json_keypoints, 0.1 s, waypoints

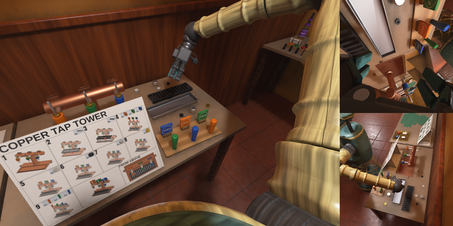R 733 -314 917, -26 57 -78, -83 29 49, 112. Base. Camera 126 -34 1322, 66 -29 -69, -40 -92 0
{"arm": {"points": [764.3, -382.5, 1010.7, 787.4, -332.9, 885.2, 678.5, -295.2, 949.4]}, "base": [0.0, 0.0, 0.000]}

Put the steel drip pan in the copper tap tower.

{"arm": {"points": [767.0, -417.4, 976.3, 798.4, -346.1, 863.7, 678.7, -330.9, 917.2]}, "base": [0.1, 0.0, -0.001]}
